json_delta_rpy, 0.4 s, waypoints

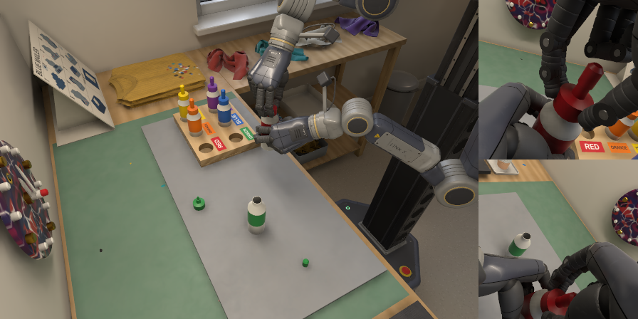R 456 -110 262, -1 1 -100, 88 47 0, 23, tips 14 24 124, 23 60 124, 8 65 126, -10 42 57, -21 41 52. L 462 -131 183, 14 -82 -55, -99 -17 -1, 17, tips 15 -27 124, 23 -56 124, 6 -62 124, -11 -44 56, -22 -42 51. Base. Camera 805 423 731, -31 -63 -71, -89 45 -1

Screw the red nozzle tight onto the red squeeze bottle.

{"right": {"position": {"x": 0.6, "y": 1.0, "z": -0.7}, "rotation": {"roll": -0.6, "pitch": -0.2, "yaw": -43.6}, "grip": 0.08, "thumb": {"thumb_x": 3.9, "thumb_y": 30.1, "thumb_z": -10.9}, "index": {"index_x": -1.8, "index_y": -13.8, "index_z": -5.8}, "middle": {"middle_x": -2.5, "middle_y": -19.3, "middle_z": -9.1}, "ring": {"ring_x": 0.2, "ring_y": -0.1, "ring_z": 0.0}, "little": {"little_x": 0.1, "little_y": 0.9, "little_z": -0.9}}, "left": {"position": {"x": 9.8, "y": 6.0, "z": -0.7}, "rotation": {"roll": -0.1, "pitch": 0.0, "yaw": 27.0}, "grip": 0.02, "thumb": {"thumb_x": -0.5, "thumb_y": -15.6, "thumb_z": -4.0}, "index": {"index_x": -1.1, "index_y": 5.5, "index_z": -1.8}, "middle": {"middle_x": 0.2, "middle_y": 5.5, "middle_z": -2.6}, "ring": {"ring_x": -0.2, "ring_y": 0.2, "ring_z": -0.1}, "little": {"little_x": 0.9, "little_y": 1.0, "little_z": 0.8}}, "base": {"forward": 0.2, "left": 0.0, "turn_left": 0.0}}
